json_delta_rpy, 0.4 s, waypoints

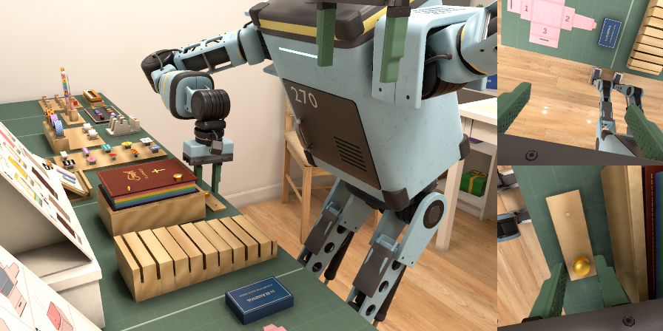R 325 -144 26, 9 -1 -100, 100 0 9, 34. L 329 353 402, 0 0 -100, 0 -100 0, 110. Base. Camera 738 810 506, -45 -81 -38, -87 49 0

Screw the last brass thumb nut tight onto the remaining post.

{"right": {"position": {"x": 0.0, "y": 0.0, "z": -4.0}, "rotation": {"roll": 0.1, "pitch": -0.1, "yaw": 0.0}, "grip": 0.00}, "left": {"position": {"x": -0.6, "y": -0.1, "z": 1.2}, "rotation": {"roll": 0.2, "pitch": -0.2, "yaw": 0.1}}, "base": {"forward": 0.1, "left": 0.2, "turn_left": 0.0}}
